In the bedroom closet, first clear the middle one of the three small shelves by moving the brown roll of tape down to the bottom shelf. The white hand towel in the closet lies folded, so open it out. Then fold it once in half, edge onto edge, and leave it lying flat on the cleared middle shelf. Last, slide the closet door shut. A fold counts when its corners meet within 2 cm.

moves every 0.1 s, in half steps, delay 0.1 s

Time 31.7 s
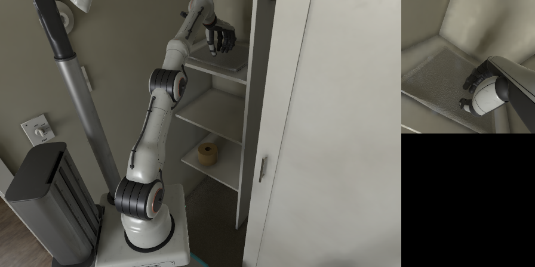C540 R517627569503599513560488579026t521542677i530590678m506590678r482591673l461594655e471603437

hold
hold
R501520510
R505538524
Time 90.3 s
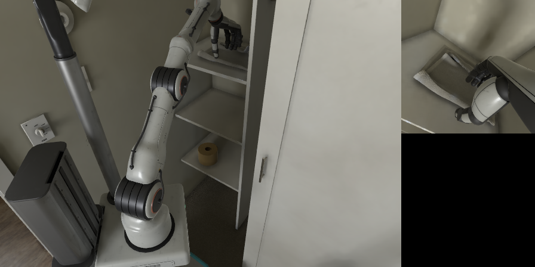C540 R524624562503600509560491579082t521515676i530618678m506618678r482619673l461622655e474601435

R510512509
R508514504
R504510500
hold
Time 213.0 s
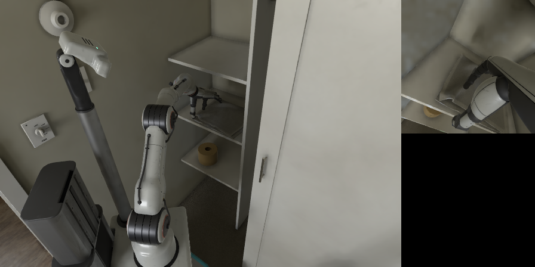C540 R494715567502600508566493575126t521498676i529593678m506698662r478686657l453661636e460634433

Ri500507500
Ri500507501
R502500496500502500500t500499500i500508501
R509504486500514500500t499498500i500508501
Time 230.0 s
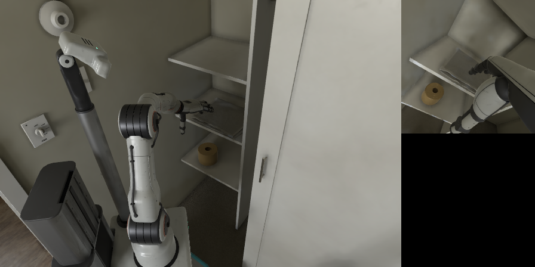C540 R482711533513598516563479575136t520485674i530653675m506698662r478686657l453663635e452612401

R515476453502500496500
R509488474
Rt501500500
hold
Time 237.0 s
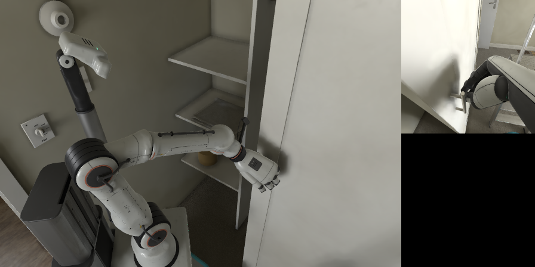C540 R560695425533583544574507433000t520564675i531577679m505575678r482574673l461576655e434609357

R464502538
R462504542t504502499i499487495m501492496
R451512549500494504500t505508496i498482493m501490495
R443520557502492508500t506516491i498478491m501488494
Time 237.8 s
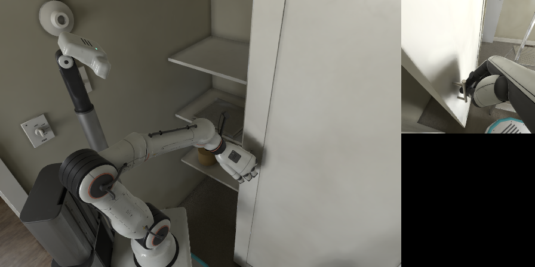C540 R540698439525584548577513437000t520584665i535573678m503576679r482574673l461576655e435610350

R424508568503488510500
R424502566503488510500t503497503i492480492
R424498566503488510500
R426496566503486510500m501490495
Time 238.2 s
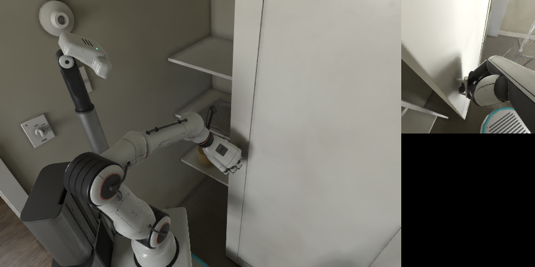C540 R526698451517584552579520442000t521590660i537575679m505571678r482570673l461573655e439610348

R426494566503486510500t504498503i492478491
R426492566503486510500
R424490564503488510500
R424490564505488510500t506498503i494475490m503490495
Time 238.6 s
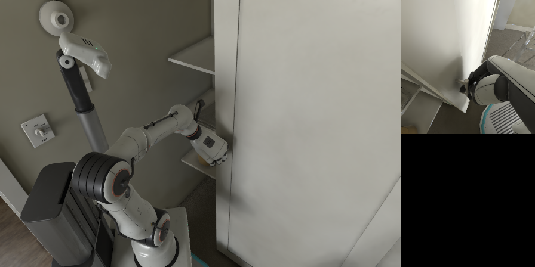C540 R511697463508583555581526448000t519591661i533578680m504572678r482570673l461572655e443610348

R424488564506488508500
R422488564504488508500
R423486562504488508500t506497502
R423486562504490508500i498471488
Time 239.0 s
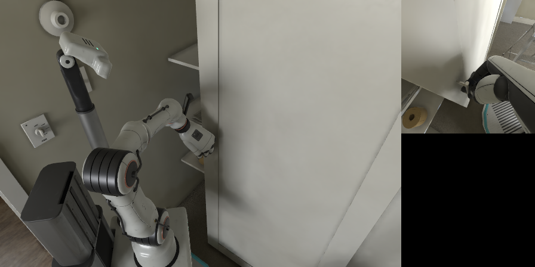C540 R496696475500582557582533454000t518593661i530581681m503574679r482570673l461572655e447609352

R421484562506490506500
R420482564506490506500
R422484564504490506500t504489507i496480492m502493496r500504500l500504500
R422486564506492504500t504491506i495480492m502492496
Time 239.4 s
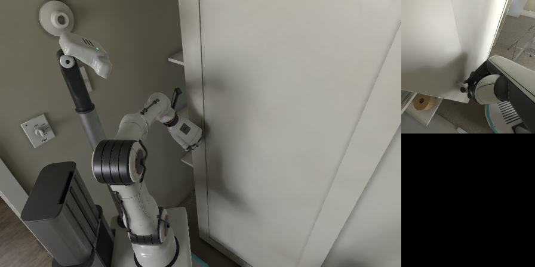C540 R481695486493580559583538458000t520592661i533578680m504573678r482570673l461572655e450607359

R420486564506492504500t504492505i495479491
R420488564506492504500t505493505i496477491m502491495
R420492564506494504500
R420494564506496504500t505494504i497475490m502490495
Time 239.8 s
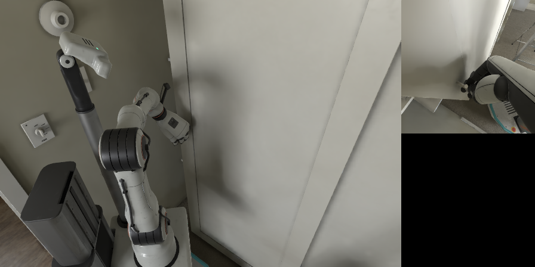C540 R466695497489578561582542461000t519593661i532580680m504574678r482574673l461576655e451607369

R418496564508494504500t505496503
R418498566508494504500i495475490
R416498568508494504500
R414500567508494504500t504495504
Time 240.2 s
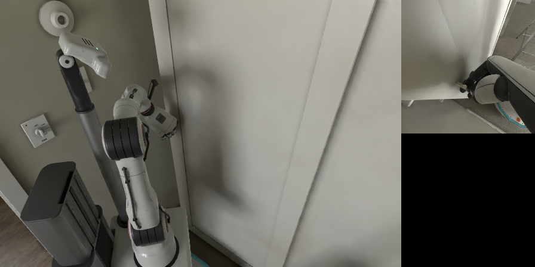C540 R450695509487576564581545463000t520593660i534577679m504573678r482574673l461576655e449607380

R416502564508494504500
R423504560508494504500t505494504i496477491
R437504549i496478491
R452502535
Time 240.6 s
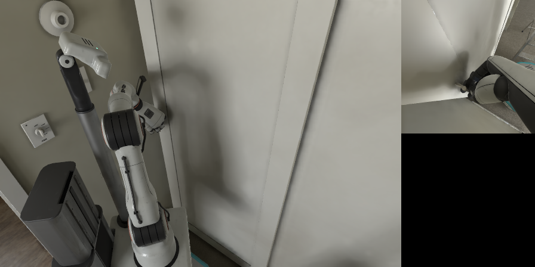C540 R436695520485573567581548466000t519593661i532577679m504573677r482574673l461576655e444609391

R473502523
R485502511t505496503i495478491
Rt505497503
hold
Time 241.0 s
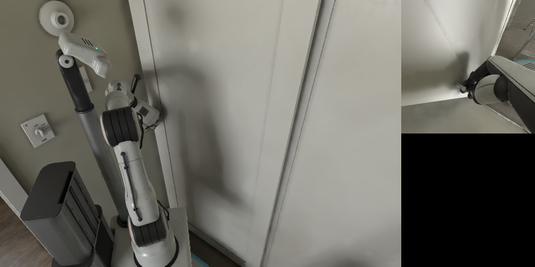C540 R429695525484572567581549467000t519592661i533576679m504572677r482574673l461576655e442611395

R492502506502498502500t505496503
R485502511t505494504i495480491
R477502519m502492496
R469502522t505496503i495479491
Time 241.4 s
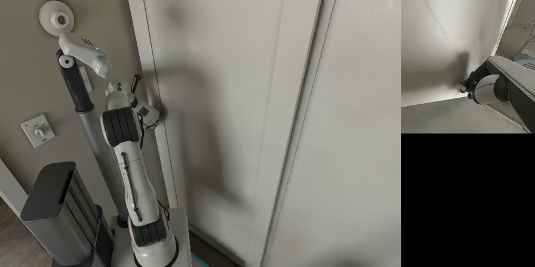C540 R429695526483572567581549467000t519593660i533576679m504572677r482574673l461576655e442611395

R469502524i495478491m502491496
R477502517
R485502511
Rt505497503
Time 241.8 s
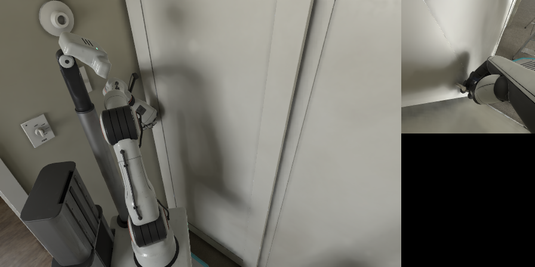C540 R425695529483572567581549468000t519593660i533576679m504572677r482574673l461576655e440612399

hold
hold
R485502509t505495504i495479491
R481502513
hold
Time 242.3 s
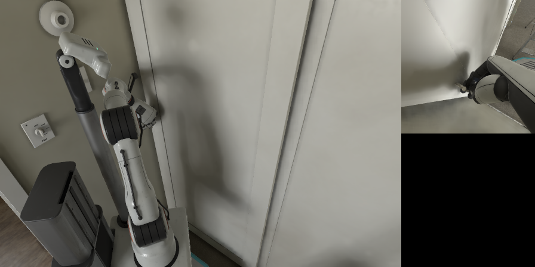C540 R425695529483572567581549467000t519593661i532576679m504573677r482574673l461576655e440612399

Rt506495503i496478491
hold
hold
R485502509t506497503i496478491m503491496
R479502513
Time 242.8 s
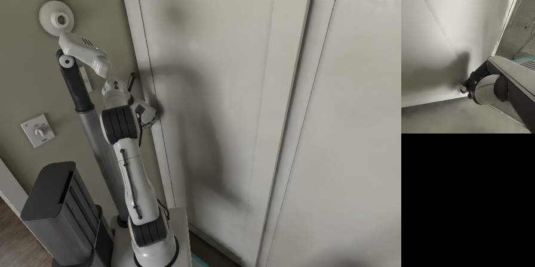C540 R424695530483572567581549468000t518593660i532576679m504572677r482574673l461576655e440612400

hold
R485502509t506495504
Rm503491496
hold
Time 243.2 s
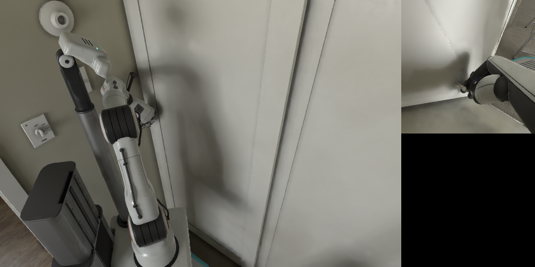C540 R422695531483572567581549468000t519593660i532577679m504573677r482574673l461576655e439613401

R490502507
R487502509
R483502513
R483502513
Rt505496503
hold
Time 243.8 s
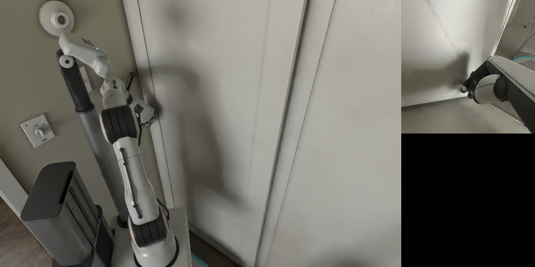C540 R422695531483572567580549467000t519594660i532577679m504573677r482574673l461576655e439613402

hold
R500502496t505492505i496480491m502493496r500502500l500502500
R515502481t503474511i498496497m500503499r500509500l500508500
R528504465t501463514i499510500m501515502r500510499l500510500
R535504448t499454516i499512500m501519503r499517502l500514500
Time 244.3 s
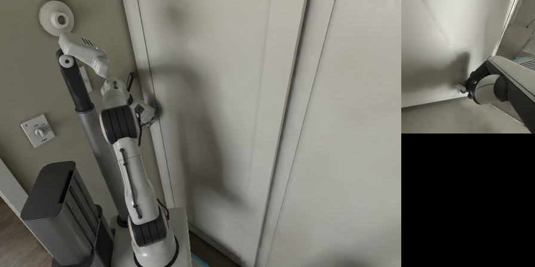C540 R422695531482571568581550469000t519592660i532575678m504572676r482576672l461579655e440612400

R528506433t499455516i498519501m501517502r500511500l501509500
R522508433i499517502r500508500l500509500
R515512441t499457517m501512502
R508510456t498457518i501522505m501513504r500501500
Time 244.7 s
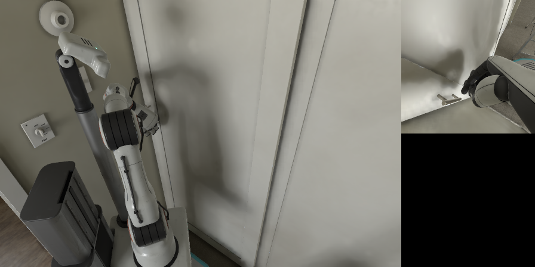C540 R428696518482571568581550469000t519591657i531571673m504579674r482592673l461593655e444609388

R503506476t498457518m501514504
Rt497456518i502523505
Rt497455519i502524505
R502502498t496455519i503524505
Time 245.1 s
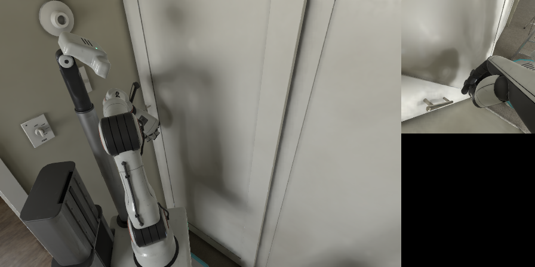C540 R429697512482571568581550469000t519591657i531571671m504580674r482593673l461596655e446608383

Rm500513504
Rt495454519i503521505
R502500496t500467510i499508502m501506502
Ri498501501
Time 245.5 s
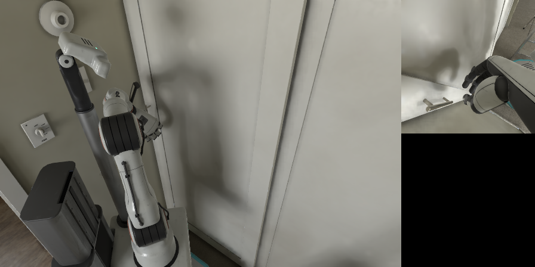C540 R429697512482571568581550469021t515551675i534593676m504592678r482593673l461596655e446608384

Rt504494501m501500500
R502502498t502499499i498498500
Rt502501499
hold
